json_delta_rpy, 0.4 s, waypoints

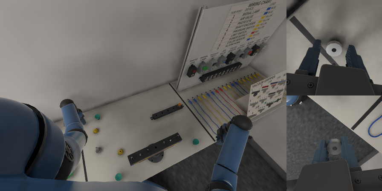R 500 -316 142, 0 0 -100, 100 2 0, 27. L 379 614 21, 0 0 -100, -4 -100 0, 50. Base. Camera 102 24 908, 59 20 -78, 32 -95 0

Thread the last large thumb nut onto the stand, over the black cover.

{"right": {"position": {"x": -0.3, "y": -0.1, "z": -0.4}, "grip": 0.18}, "left": {"position": {"x": 0.4, "y": 0.3, "z": -5.7}, "rotation": {"roll": -0.4, "pitch": 0.1, "yaw": 0.5}, "grip": 0.18}, "base": {"forward": -0.1, "left": 0.2, "turn_left": 0.0}}
